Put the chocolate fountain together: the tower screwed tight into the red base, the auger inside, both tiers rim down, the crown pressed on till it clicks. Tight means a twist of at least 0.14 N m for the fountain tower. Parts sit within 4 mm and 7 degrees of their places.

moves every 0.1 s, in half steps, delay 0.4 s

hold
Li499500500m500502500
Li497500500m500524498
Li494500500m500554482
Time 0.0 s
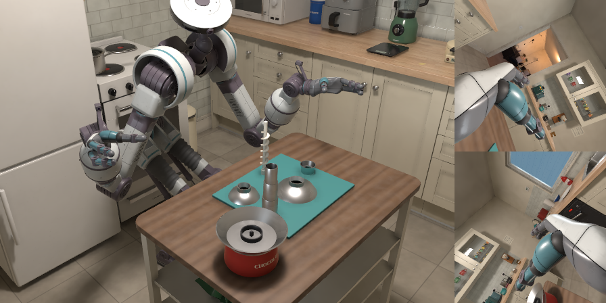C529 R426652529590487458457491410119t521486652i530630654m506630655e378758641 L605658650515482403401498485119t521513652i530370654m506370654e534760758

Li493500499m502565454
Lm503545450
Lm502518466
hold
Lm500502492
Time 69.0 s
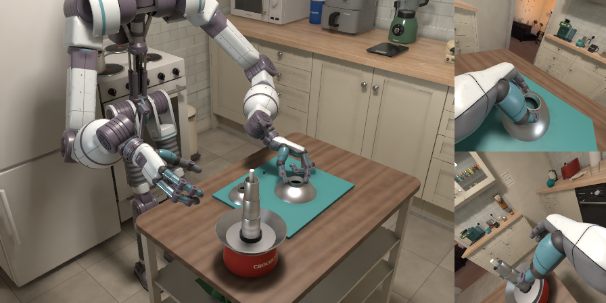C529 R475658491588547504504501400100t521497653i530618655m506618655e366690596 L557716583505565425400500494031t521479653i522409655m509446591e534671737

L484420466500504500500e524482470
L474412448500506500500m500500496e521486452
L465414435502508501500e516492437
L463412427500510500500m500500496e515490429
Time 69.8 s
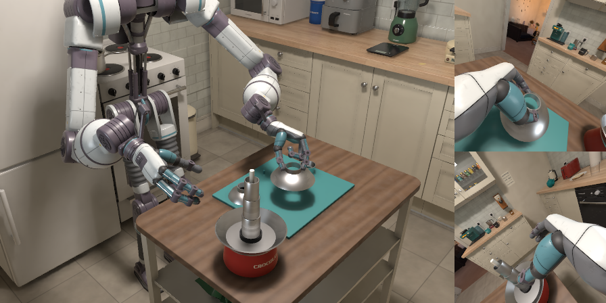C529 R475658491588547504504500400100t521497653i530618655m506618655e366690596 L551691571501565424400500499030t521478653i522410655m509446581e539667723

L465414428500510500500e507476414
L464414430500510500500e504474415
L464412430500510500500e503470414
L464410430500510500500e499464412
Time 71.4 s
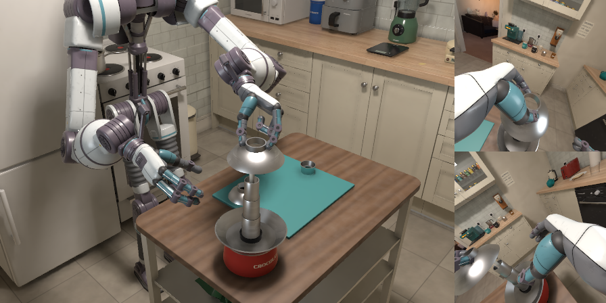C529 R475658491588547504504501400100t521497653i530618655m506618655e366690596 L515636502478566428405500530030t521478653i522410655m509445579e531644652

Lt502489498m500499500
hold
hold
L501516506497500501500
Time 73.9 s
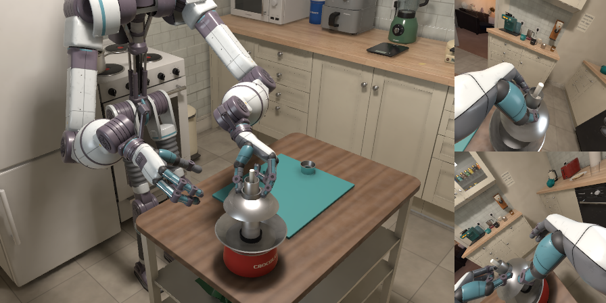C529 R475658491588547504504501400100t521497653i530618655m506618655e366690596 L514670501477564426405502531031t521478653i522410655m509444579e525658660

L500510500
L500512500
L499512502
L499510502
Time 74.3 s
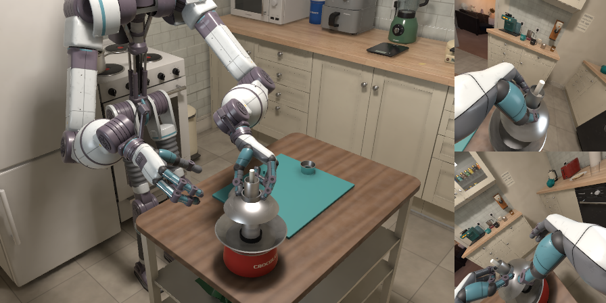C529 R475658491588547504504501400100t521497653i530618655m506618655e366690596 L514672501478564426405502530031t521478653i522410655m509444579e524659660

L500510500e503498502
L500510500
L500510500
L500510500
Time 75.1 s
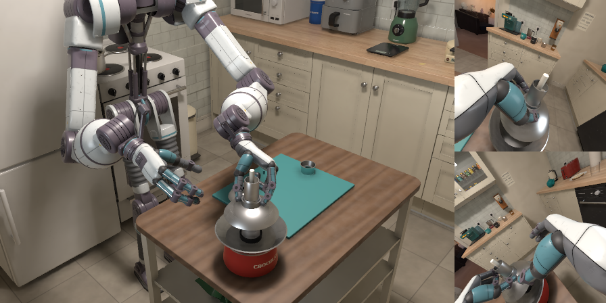C529 R475658491588547504504501400100t521497653i530618655m506618655e366690596 L514677501478564426405502531031t521478653i522410655m509444579e523661661

L502510501
L500510500
L499510502
L500510500
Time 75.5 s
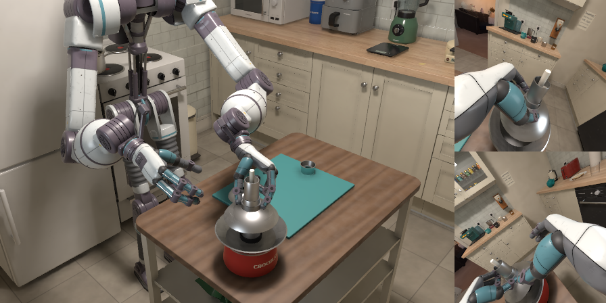C529 R475658491588547504504501400100t521497653i530618655m506618655e366690596 L514679501477564426405502531031t521478653i522410655m509444579e523661661

L500512500
L500510500
L499510502
L499510502
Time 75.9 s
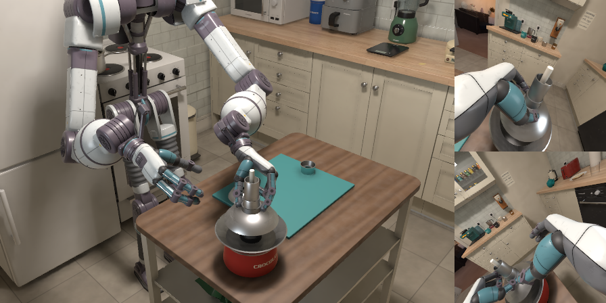C529 R475658491588547504504501400100t521497653i530618655m506618655e366690596 L514681501478564426405502531031t521478653i522410655m509444579e522662662

L500510500
hold
hold
hold
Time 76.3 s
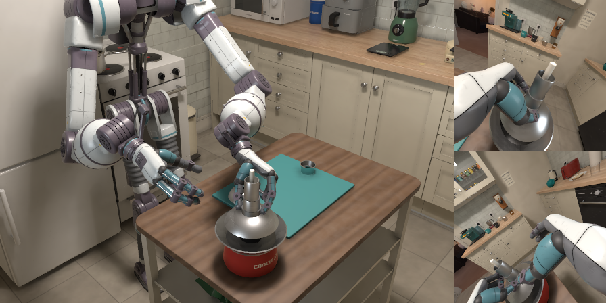C529 R475658491588547504504501400100t521497653i530618655m506618655e366690596 L514684501477564426405502531031t522478653i522410655m509444579e521663662

hold
L500502500t500492499i501509499
L500504500t500497500i500503500
Lt500501500i500499500
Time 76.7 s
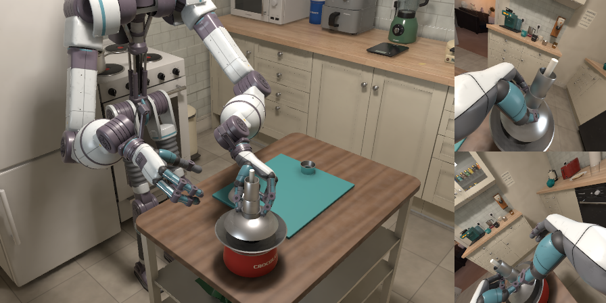C529 R475658491588547504504501400100t521497653i530618655m506618655e366690596 L514685501477564426405502531031t522478653i522410655m509444579e521664662

hold
Lt500501500
L501500503t500501500i500499500e508494503
L504488517t500503500i499497500
L510476537t500507500i500492500m500501504
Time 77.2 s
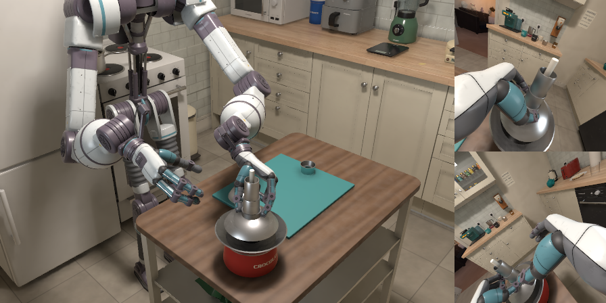C529 R475658491588547504504501400100t521497653i530618655m506618655e366690596 L514685501477564426405502531033t521480653i522408655m509444579e521664662

L515472569t500509500i500490500m500502508
L516474593i500492500m500502509e544512580
L510494611502498501500t500502500m500500507e540516597
L501516621503496502500m500500506e528524605
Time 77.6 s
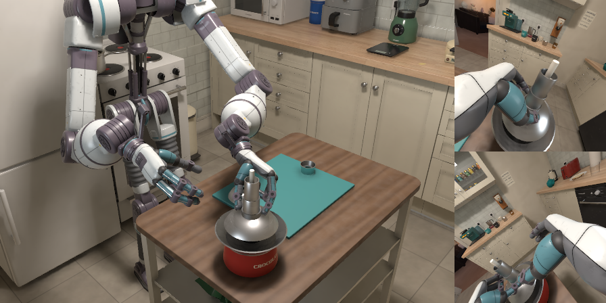C529 R475658491588547504504501400100t521497653i530618655m506618655e366689596 L515683504478564426405502530038t521483653i521404655m509444580e523663665

L495530623503496502500e520526610
L494534622502496501500e516524612
L494534622502496501500e512518612
L494534622502496501500e508512614
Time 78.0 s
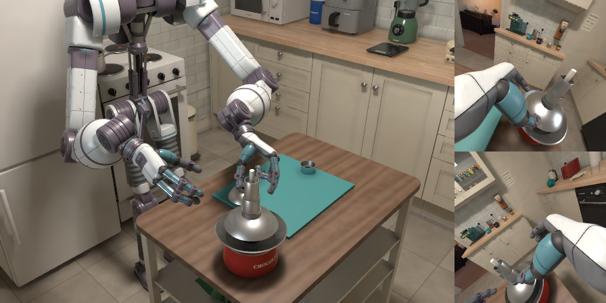C529 R475658491588547504505500400100t521497653i530618655m506618655e366689596 L518681527479564426404501528047t522488653i521396655m509446590e531667685

L494534622502496501500e505506615
L494536624503496499500e504502616
L494536624504496500500e501496617
L493538619e499490613
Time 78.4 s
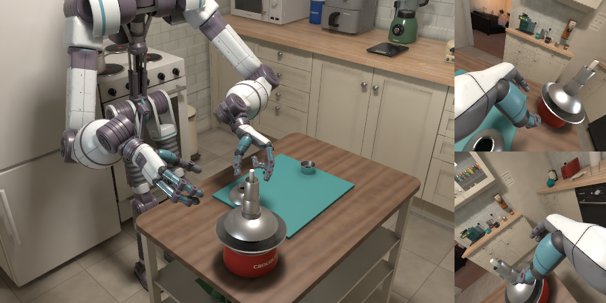C529 R475658491588547504505500400100t521497653i530618655m506618655e366689596 L516688554481565426403501525047t522488653i521396655m509446592e534672710

L491546596502496501500e492492594
L488560571e483502568
L488554526501498498500e481512526
L490542489e482518491
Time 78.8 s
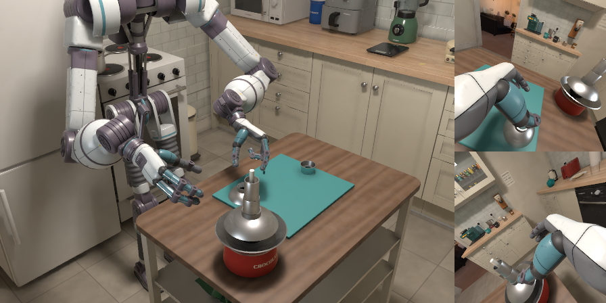C529 R475658491588547504504500400100t521497653i530618655m506618655e366689596 L515696580484566427402500522047t522488653i521396655m509446592e534671735

L496520481e489512484
L498508492e497502493
hold
hold
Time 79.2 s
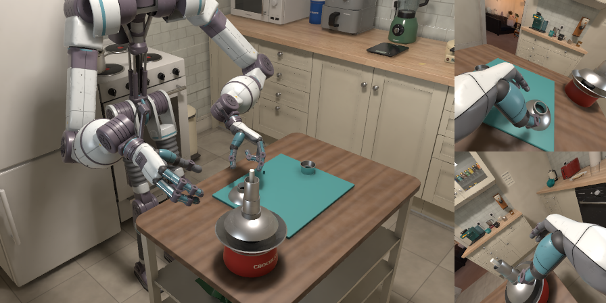C529 R475658491588547504504500400100t521497653i530618655m506618655e366690596 L513707588485567427402501520047t522488653i521396655m509446592e530673742

hold
hold
L499510490t500496500i500502500
L497520479t500494500i500504500
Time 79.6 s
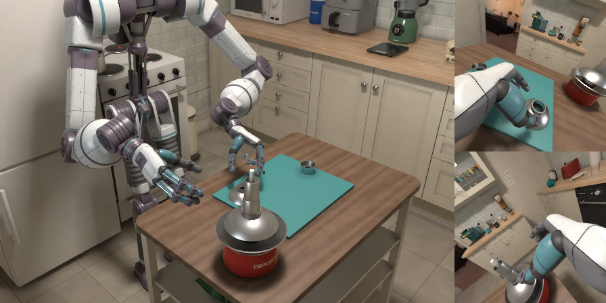C529 R475658491588547504504500400100t521497653i530618655m506618655e366689596 L513708587485567427402501520047t522488653i521396655m509446592e530673741

L494532465
L492538460t500496500i500504500
L492534464t500496500i500505500
L494522475i500505500e492510476
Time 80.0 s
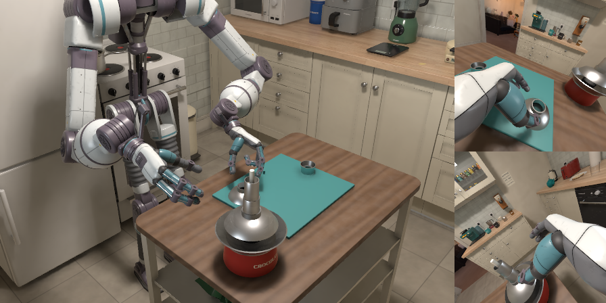C529 R475658491588547504504501400100t521497653i530618655m506618655e366689596 L512710584485567427402500520042t522485653i521398655m509446592e529675739

L499510487t500497500i501506500
Lt500497500i501506500
Lt500496500i501506500
Lt500496500i500506500
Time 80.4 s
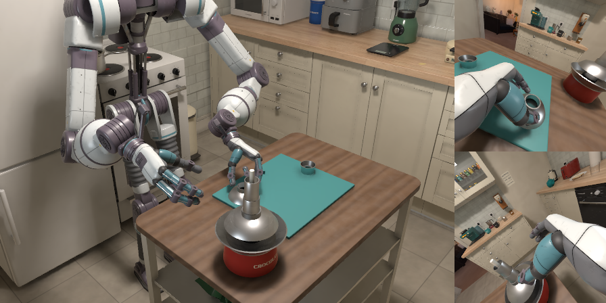C529 R475658491588547504504501400100t521497653i530618655m506618655e366689596 L511717577485567427402500520035t522480653i521404655m509446592e525679732

Lt500496500i500506500
Lt500501500i500502500
Lt500496500i500505499
Lt500492499i501508498m500500497
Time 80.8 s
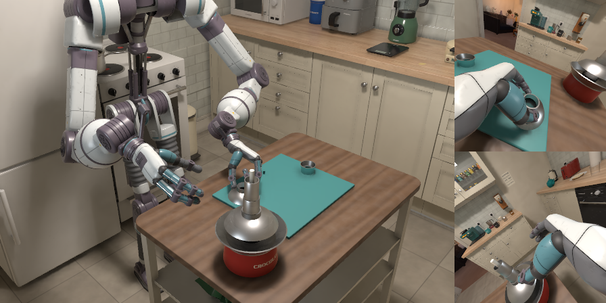C529 R475658491588547504504500400100t521497653i530618655m506618655e366689596 L511717577485567427402500520028t521476653i522411655m509446592e525679732

Lt501489498i502510498m500501496
Lm500500496
L500498500t500489498i501511498m500500496
L500482500m500500496
L500462496t501489499m500500496
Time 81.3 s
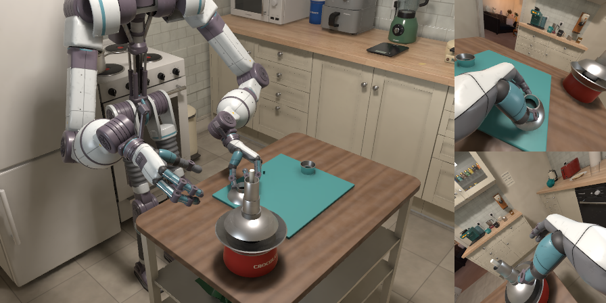C529 R475658491588547504504501400100t521497653i530618655m506618655e366689596 L511717577485567427402500520026t521476653i522413655m509446590e525679732

L502436482e519488477
L503418466m500500496e524484458
L503408447502502501500e524484440
L501406435502504501500e522484424
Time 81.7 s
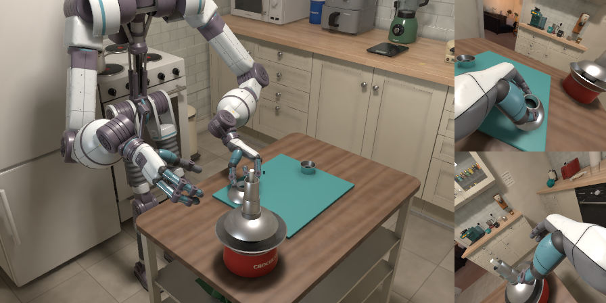C529 R475658491588547504504500400100t521497653i530618655m506618655e366689596 L511713576485567427402500520025t521475653i522413655m509446584e526678731

L502408430m500499498e519482417
L503404428500504500500e517480414
L504402427e518474412
L505406429500502500500m500499499e515470413
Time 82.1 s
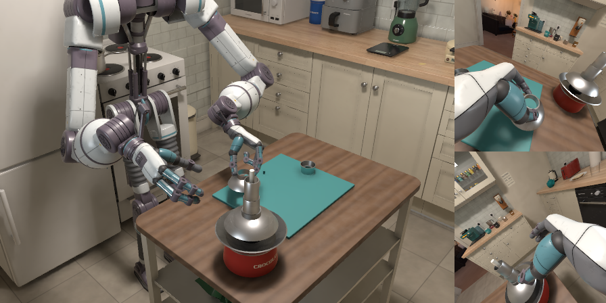C529 R475658491588547504504500400100t521497653i530618655m506618655e366689596 L512694566484567428402500521025t521475653i522413655m509446581e531675719

L503404428500504500500e514466411
L502404430500504500500e511464412
L502406430e508462413
L505404429498502499500e506454412
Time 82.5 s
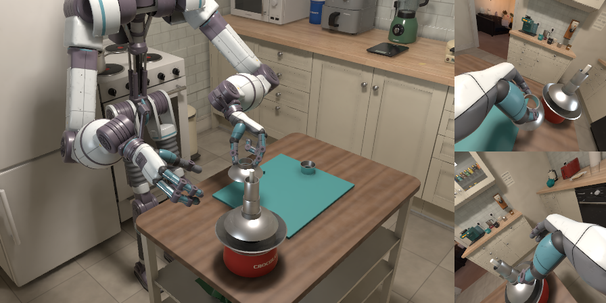C529 R475658491588547504504501400100t521497653i530618655m506618655e366690596 L512674550483567428403500523026t521475653i522413655m509445579e534670700

L504406427500504500500e503450414
L504414422500504500500e496450412
L503430409e490450411
L503454398500504500500e482454413
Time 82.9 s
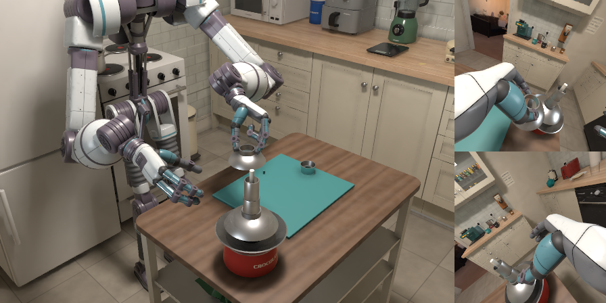C529 R475658491588547504504500400100t521497653i530618655m506618655e366690596 L513653535481567428403500526026t521475653i522413655m509444579e536661681

L503476395e475460420
L503494405498504499500
L501514435
L503526466
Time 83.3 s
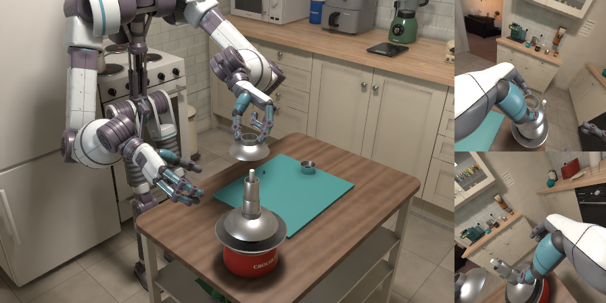C529 R475658491588547504504501400100t521497653i530618655m506618655e366690596 L513638516478567429404499529026t521475653i522413655m509444579e534650661

L502518489498500499500
hold
L501502503
hold
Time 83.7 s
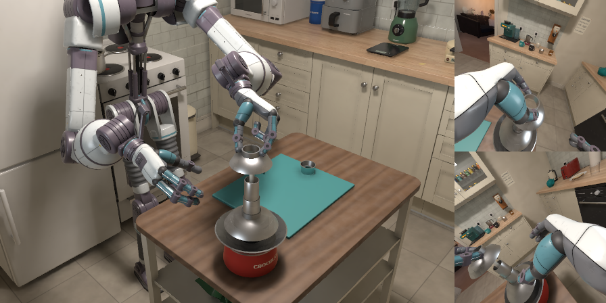C529 R475659491588547504504501400100t521497653i530618655m506618655e366690596 L513639500477567430405500531026t521475653i522413655m509444579e529646651

hold
hold
L502514501
L502532501
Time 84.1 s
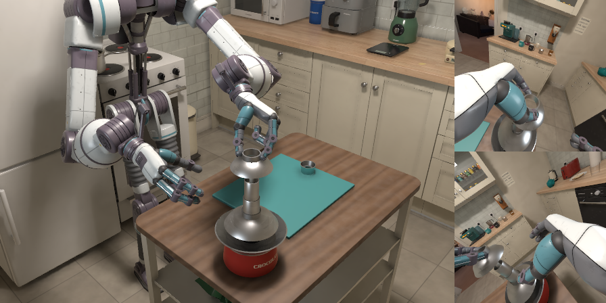C529 R475658491588547504504501400100t521497653i530618655m506618655e366690596 L514640500477567430405500531026t521475653i522413655m509444579e528647652

L502550501e496520514
L500556500e495522516
L500550500e493520515
L499538502499500502500e494516510
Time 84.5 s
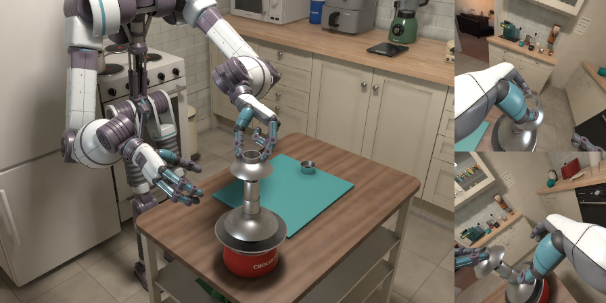C529 R475658491588547504504501400100t521497653i530618655m506618655e366690596 L514644500477567430405500531026t521475653i522413655m509444579e528648652

L499518502
hold
hold
hold
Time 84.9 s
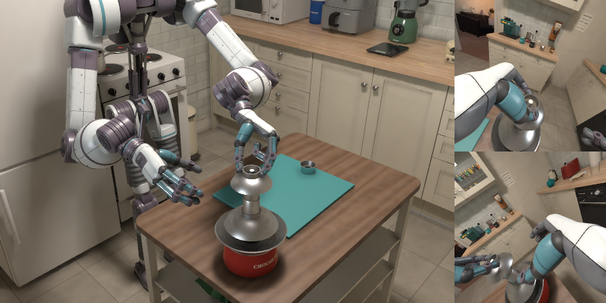C529 R475658491588547504504500400100t521497653i530618655m506618655e366689596 L514654500477567429405500531026t521475653i522413655m509444579e527652655

hold
L501502498
L503506499501500498500
L503508499
L500510500
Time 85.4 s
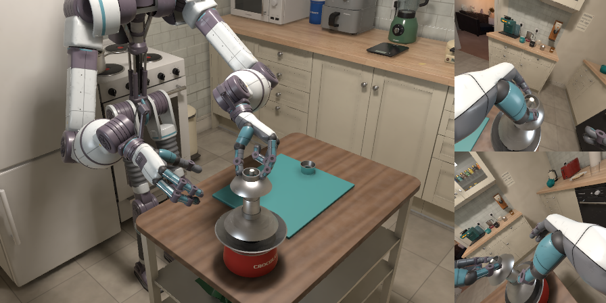C529 R475658491588547504504501400100t521497653i530618655m506618655e366689596 L514655501477567429405500531026t521475653i522413655m509444579e527653655

L498510499
L500510500
L500510500
L500512500
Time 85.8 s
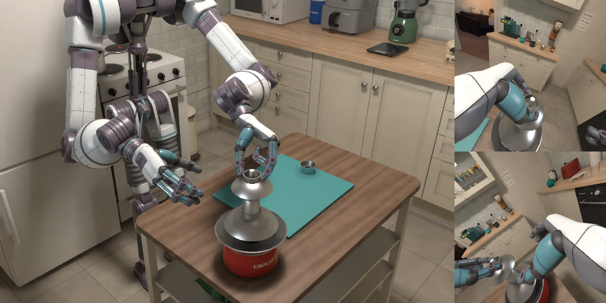C529 R475658491588547504504501400100t521497653i530618655m506618655e366689596 L514657500477567430405500531026t521475653i522413655m509444579e526653656

L499512502
L500510500
L500510500
L500510500
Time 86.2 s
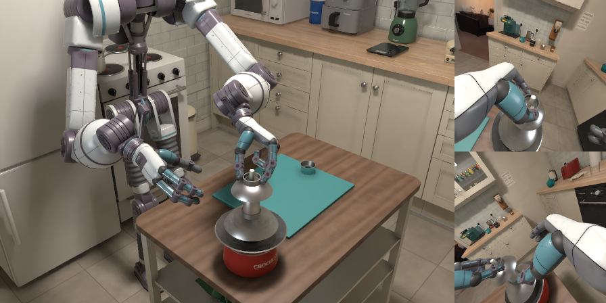C529 R475658491588547504504501400100t521497653i530618655m506618655e366689596 L514659500477567430405500531026t521475653i522413655m509444579e526654656

L500512500
L500510500
L500510500
L500510500e503500502
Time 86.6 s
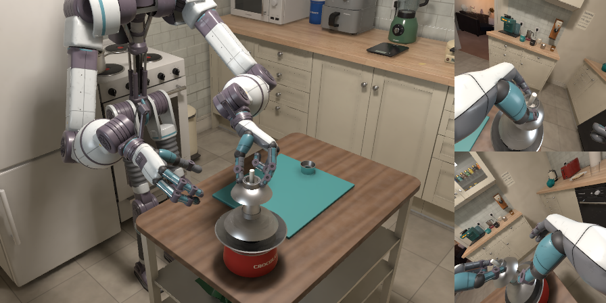C529 R475658491588547504504501400100t521497653i530618655m506618655e366689596 L514661500477567430405500531026t521475653i522413655m509444579e525655656

L500510500e503500502
L500510500e501502503
L499510502
L499510502
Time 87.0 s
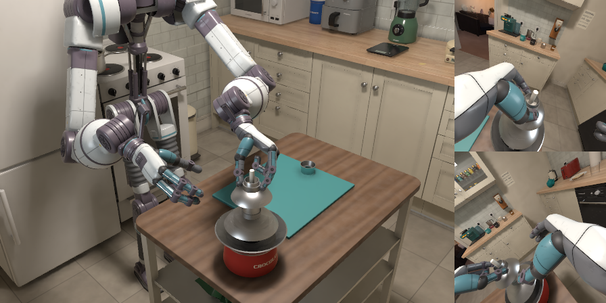C529 R475658491588547504504501400100t521497653i530618655m506618655e366690596 L514664500477567430405500531026t521475653i522413655m509444579e525656657

L500512500
L500512500
L500512500
L500510500
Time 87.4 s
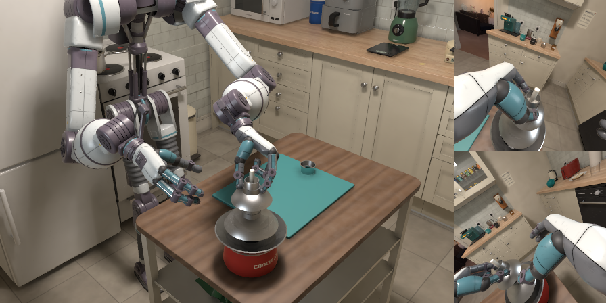C529 R475658491588547504504501400100t521497653i530618655m506618655e366690596 L514666500477567430405500531026t521475653i522413655m509444579e525656657

L500510500
L500510500
hold
hold
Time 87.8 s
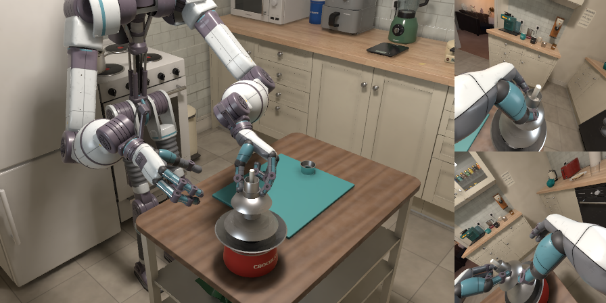C529 R475658491588547504504501400100t521497653i530618655m506618655e366690596 L514668500477567430405500531026t521475653i522413655m509444579e524657658

hold
L500502500t501492499i501508499
L500504500t500497500i500503500
Lt500501500i500499500
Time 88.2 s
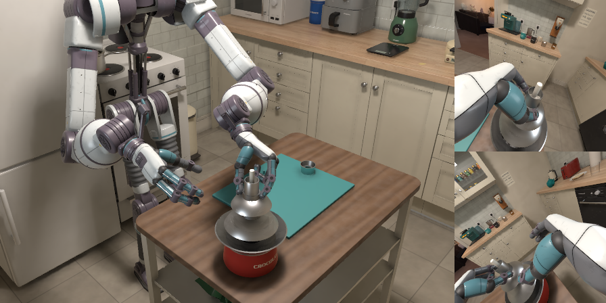C529 R475658491588547504504501400100t521497653i530618655m506618655e366690596 L514670500477567430405500531026t521475653i522413655m509444579e523658658

L500504500
Lt500501500
L501498503t500501500i500499500
L506488516t500503500i500497500
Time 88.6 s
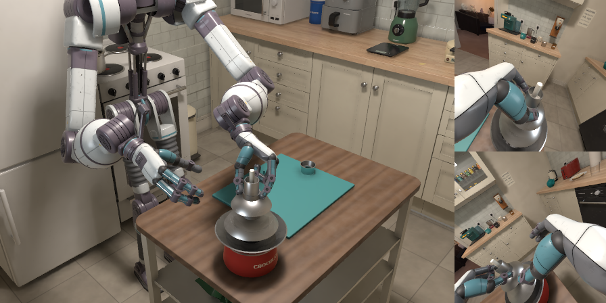C529 R475658491588547504504500400100t521497653i530618655m506618655e366690596 L514670500477567429405500531028t522476654i522412655m509444579e523658658

L511476535t500506500i499492500m500501504e523498527
L521472563500498500500t500508500i499490500m500500507e536502551
L533478590500494500500t500509500i499490500m500500507e542510572
L539500606499492502500t500508500i500491500m500500508e537522590
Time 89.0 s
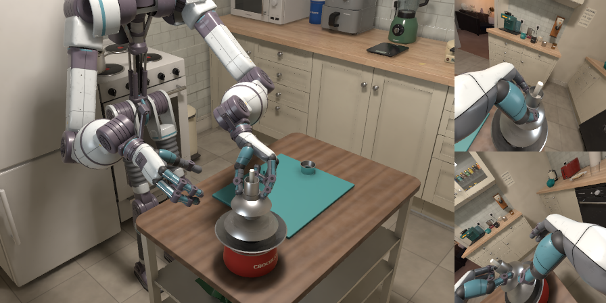C529 R475659491588547504504501400100t521497653i530618655m506618655e366690596 L515670502477567430405500531030t521478654i522410655m509444579e524659659

L541520611501488503500m500500507e531528600
L542534612502486501500t500502500m500500505e523528602
L541540611500486500500e519528604
L541542611500486500500e515524607
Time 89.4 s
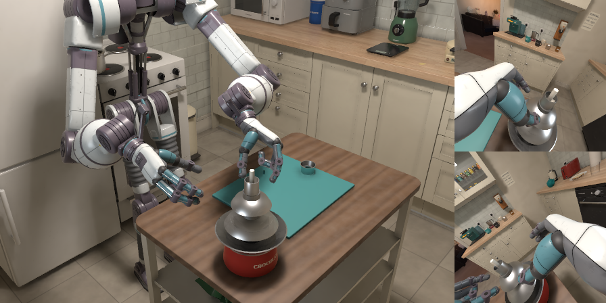C529 R475659491588547504505501400100t521497653i530618655m506618655e366689596 L521666519480567428404501527046t521488654i521397655m509445587e532661674

L542542612500486500500e511518606
L543538611500486500500m500500501e508512607
L542542612502484501500e506508606
L542544612502484501500e505502608
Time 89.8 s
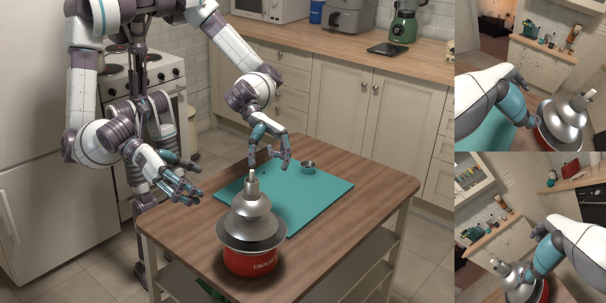C529 R475659491588547504504501400100t521497653i530618655m506618655e366690596 L530674543488567427401500517050t521490654i521395655m509445592e536667697

L542542610500486500500e502496608
L542540610500486500500e501492607
L542542612500484500500e499486606
L541542611500484500500e497480602
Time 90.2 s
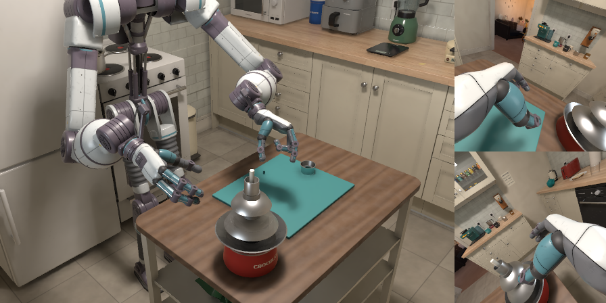C529 R475658491588547504504501400100t521497653i530618655m506618655e366690596 L540682567496567426400500505050t521490654i521395655m509445593e538669720

L542538610501484498500e496474599
L542542610503484499500e495470597
L542542610502484501500e495466594
L542540610500486500500e496458592
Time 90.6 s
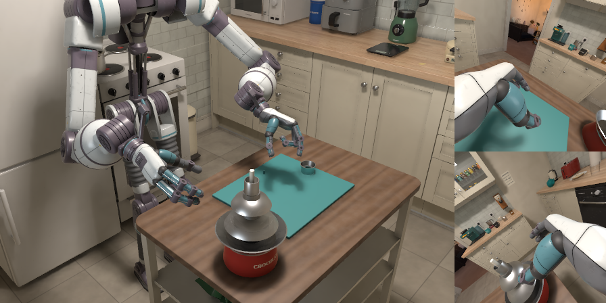C529 R475658491588547504504500400100t521497653i530618655m506618655e366689596 L549690591504566425400500494050t521490654i521395655m509445593e538666743

L542542605500486500500e494458584
L542552583500486500500e491472558
L539560554500488500500e486494529
L529556514501492498500e487516499
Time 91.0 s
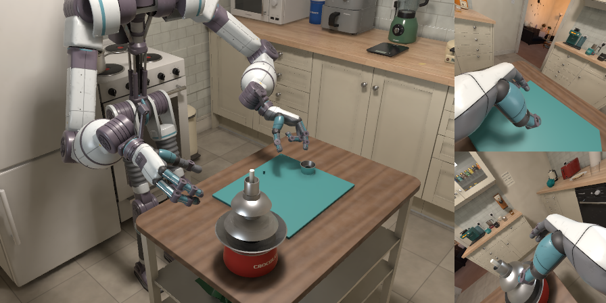C529 R475658491588547504504501400100t521497653i530618655m506618655e366689596 L558699615512567427401500483050t521490654i521395655m509445593e537658764

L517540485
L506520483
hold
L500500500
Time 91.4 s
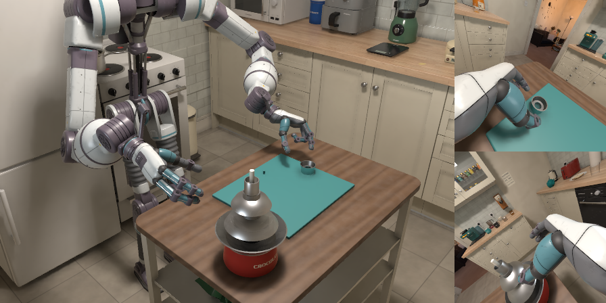C529 R475658491588547504504500400100t521497653i530618655m506618655e366690596 L567711627518566427403500476050t521490654i521395655m509445593e535655772

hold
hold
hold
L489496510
